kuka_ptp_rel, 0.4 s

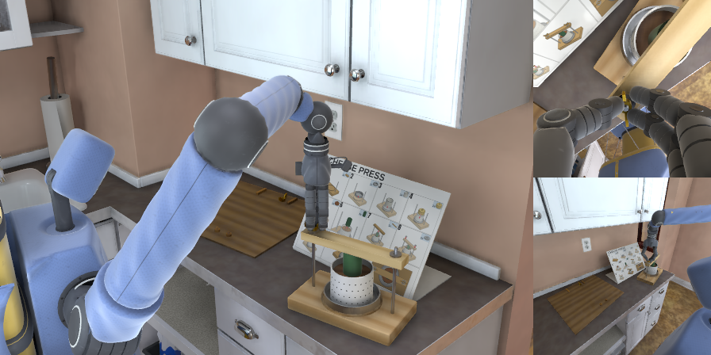R joints 159 29 -132 110 -71 53 -83, 620 -191 1140, 0 0 -100, -49 -87 0, 4, tips 0 -9 174, 15 18 178, -15 17 178. Torso joints 445. Base. Camera -94 -1353 1826, 41 83 -39, 89 -46 -3

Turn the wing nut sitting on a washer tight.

PTP_REL {A1 -1.69, A2 1.47, A3 2.60, A4 -0.32, A5 -3.47, A6 -1.01, A7 27.39}
GRIP(0.0)
